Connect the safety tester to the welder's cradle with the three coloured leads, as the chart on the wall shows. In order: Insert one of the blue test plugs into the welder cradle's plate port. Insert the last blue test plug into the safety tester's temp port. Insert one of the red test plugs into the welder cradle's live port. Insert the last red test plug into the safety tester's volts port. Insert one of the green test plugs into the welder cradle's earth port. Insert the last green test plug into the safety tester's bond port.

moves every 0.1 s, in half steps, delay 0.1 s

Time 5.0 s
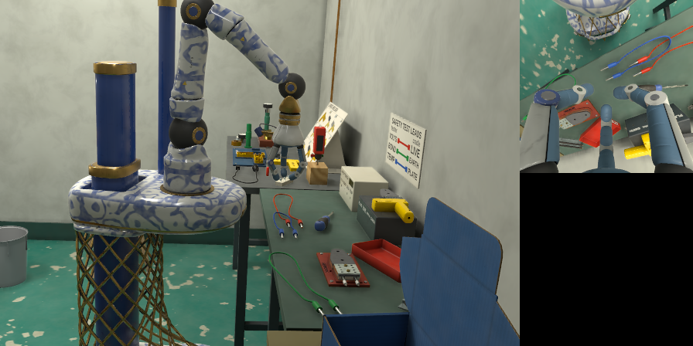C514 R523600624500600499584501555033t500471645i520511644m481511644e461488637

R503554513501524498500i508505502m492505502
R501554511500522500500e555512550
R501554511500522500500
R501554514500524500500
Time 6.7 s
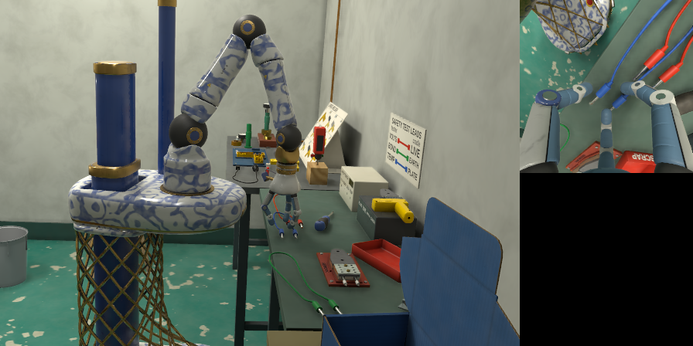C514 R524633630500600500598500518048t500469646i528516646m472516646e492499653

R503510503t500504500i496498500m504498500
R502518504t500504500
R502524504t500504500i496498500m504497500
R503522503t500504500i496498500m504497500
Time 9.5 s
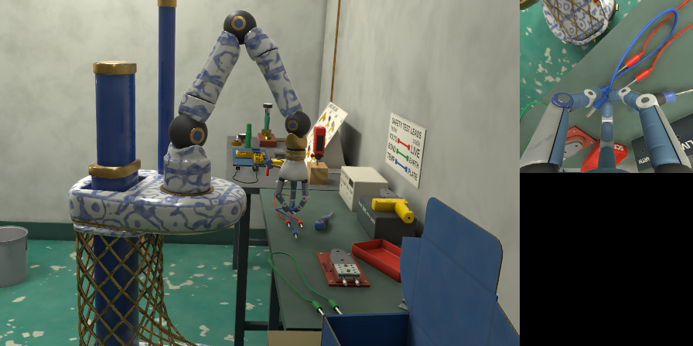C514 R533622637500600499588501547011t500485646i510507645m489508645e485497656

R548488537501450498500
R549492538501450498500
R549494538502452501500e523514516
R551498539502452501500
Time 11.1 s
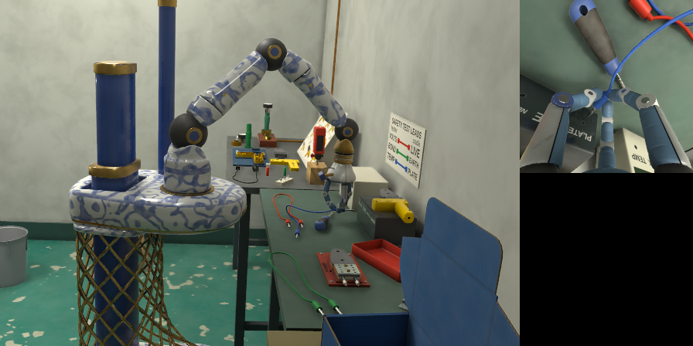C514 R570631662499600500481500598011t500485646i510507645m489508645e510515662

hold
R501500498
hold
hold
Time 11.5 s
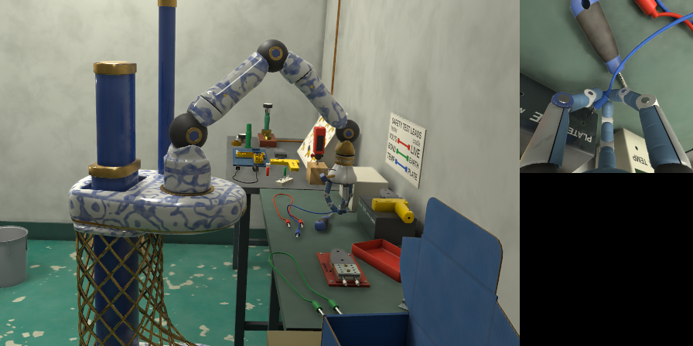C514 R571632662499600500481500598011t500485646i510507645m489508645e510516662

hold
R504496501498502499500
R507494504
R507494504501504498500
R509496502
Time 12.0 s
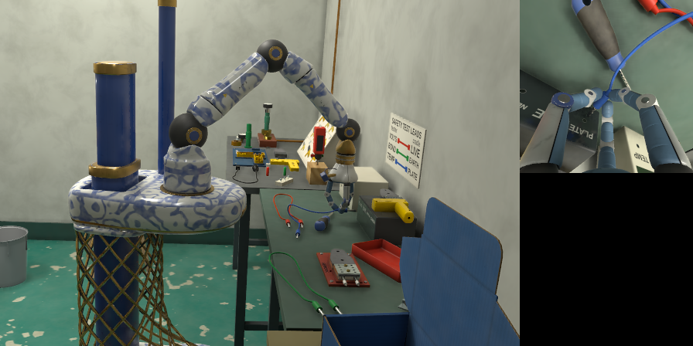C514 R572631663500600500483500599011t500485646i510507645m489508645e510516662

R507498501
R507500501
R510498500
R508498499500500497500
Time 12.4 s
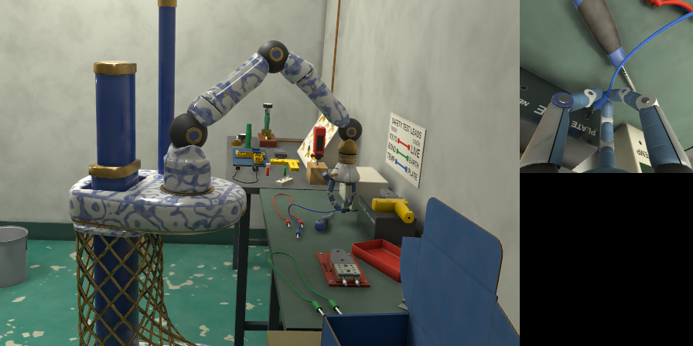C514 R574631663500600500484500599011t500485646i510507645m489508645e511517662

R507498501500500490500
R507498501501500480500
R509500502500500474500
R509500502500500474500t500509496i494495496m508494495
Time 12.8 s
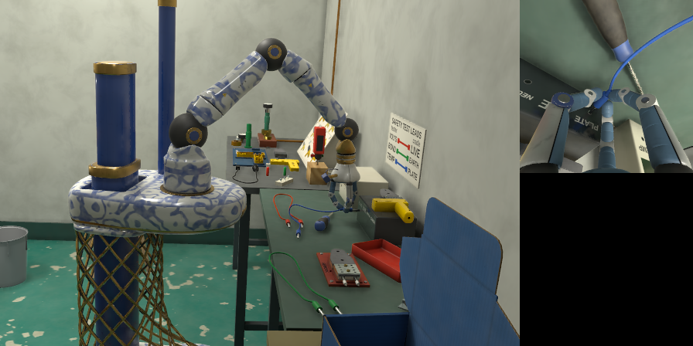C514 R576631663513599501484502599011t500485646i509507644m489508645e508514662

R507498501502502478500t500510496i492494496m509493495
R508498499501502483500t500508496i495495497m506494496
R508500499500500490500t500510496i493494496m507493496
Rt500511495i491493495m508492495
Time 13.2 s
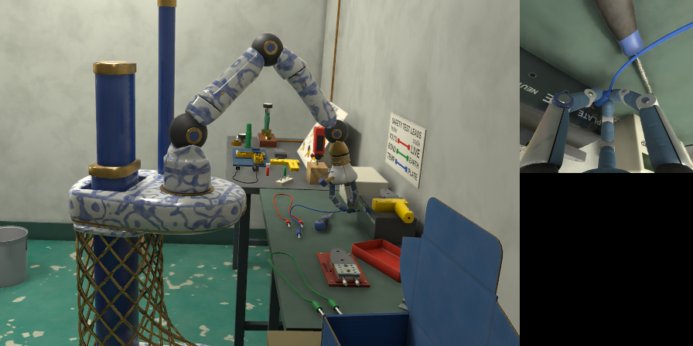C514 R578631663525597501485503599010t500485646i510507645m491508645e506512661

R503498500500500497500t500512494i489492493m510492493
hold
hold
R497500500500498497500t500511495i491493495m508492495
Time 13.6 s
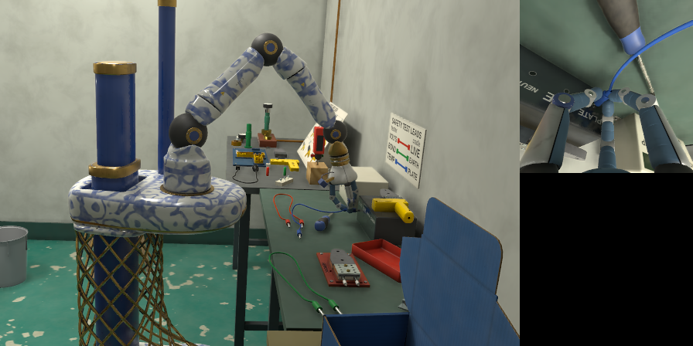C514 R578631663526597501485503599009t500485646i509507644m492508644e506511661

R494500501499496494500t500505497i498497498m501496498
R489500501499494492500t500498499i506502501m493501501
R483502502499492489500t500496500i509503502m491502502
R483504502497492487500t500496500i509503503m491503502
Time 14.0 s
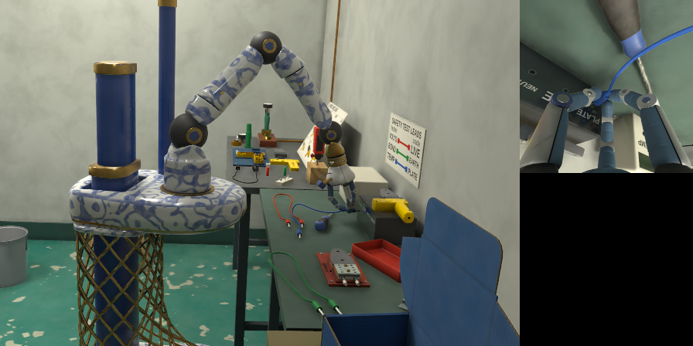C514 R577631664532595502480505598016t500482646i513508645m487508645e504509660

R487504500499492489500t500499500i502500502m499500501
R492504501i497498501m503498501
R496502499500498497500t500499500
R500502497t500499500i495497499m504498500
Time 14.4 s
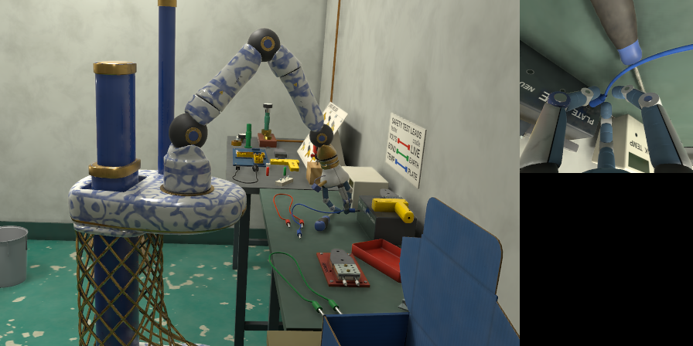C514 R575632664537593503477506597019t500481646i514508647m486508647e503508658

R501500496i495497500m505497500
R501500496i495497500m505497500
Ri496498500m500500499
Ri495497500
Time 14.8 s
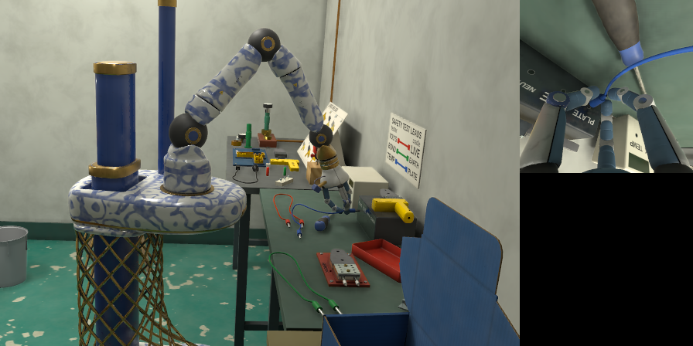C514 R575632663538593503477506597013t500480646i509505647m489507648e503508658

Ri495497500m499500499
Rt500504499i494496496m507495497
Rt500514494i483490487m519488489
R504500498t500522488i474485476m529483478
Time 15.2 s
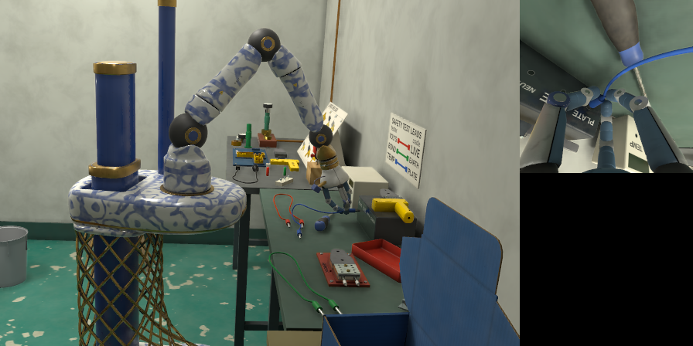C514 R575632663538593503477506597006t500483645i505503645m490505646e503508658

R510498498500502500500t500523487i472484474m531483475
R516498500m529483475
R523498501500500500500t500520488
R527498502m528482476
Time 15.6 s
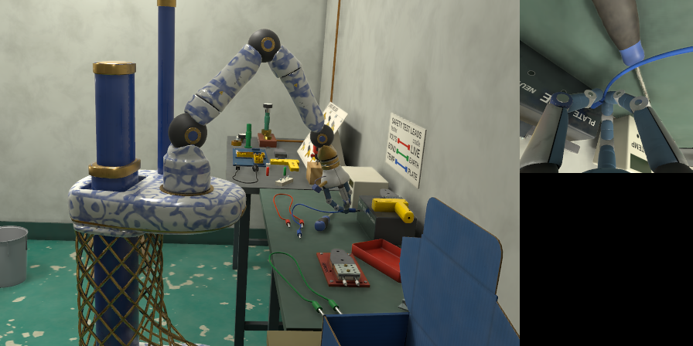C514 R575632663537593502478506597002t500486644i503503644m493506645e504509658

R533498501
R534498502
R533498501
R526496500
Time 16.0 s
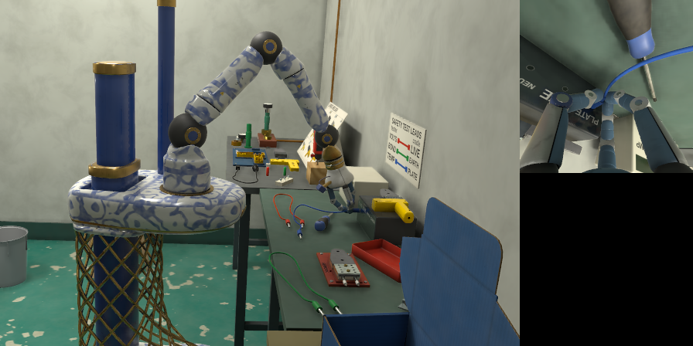C514 R579632664536593502478506597002t500487643i503504644m493507645e506511659

hold
hold
R513498500t500516491i477484479m525483479
R504500501t500508497i490492491m512490491
R500500500t500497502i508502500m496500499
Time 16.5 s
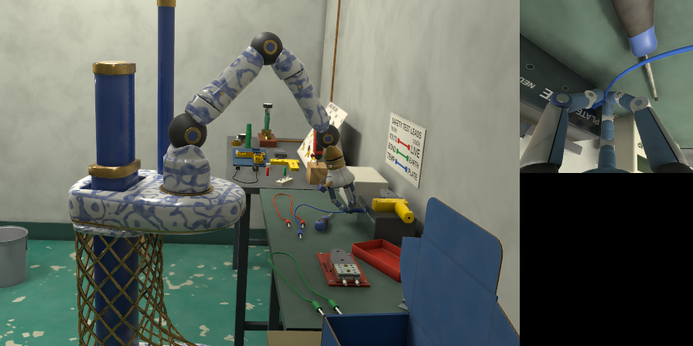C514 R579632664536593502478506597002t500487643i503504644m493506645e506511659

R497498500t500494503i514506502m490503501
R493494499t500493503i515506502m490504501
R486488499t500494503m491503502
R473476498t500492501i508505501m492504501
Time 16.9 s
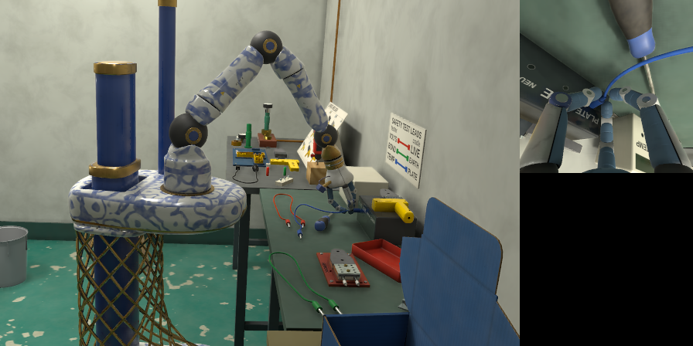C514 R578631664537593502478506597022t500481647i516509646m484510646e504509658

R461466497t500489500i509506501m490505501
R453462495500504503500t500490499i508505500m492505500
R451462491503510505500
R456470487505516509500e458476504
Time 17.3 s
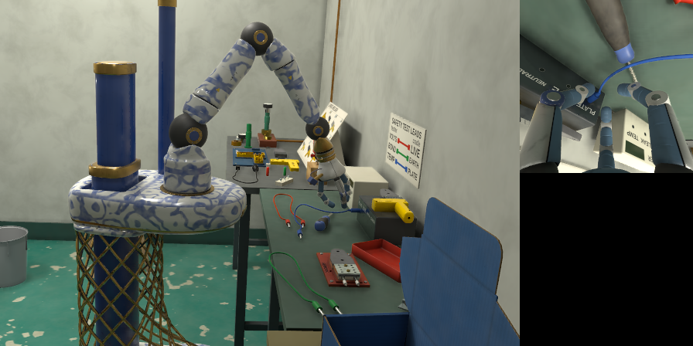C514 R569624663537593502480505598044t500469647i525515647m474515647e494501657

R464480481506526515500
R472490474509536520500
R474496468511544522500
R474498466509548523500
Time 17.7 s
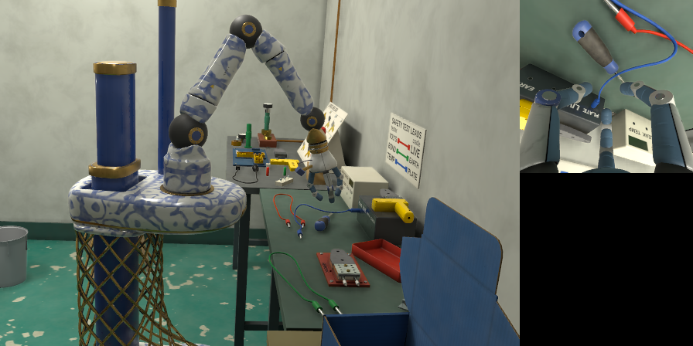C514 R561620659528596501498499600047t500468646i527516646m473516647e490499658

R474500466507548524500
R475500464504550524500
R474500463503550521500
R472500464502550517500
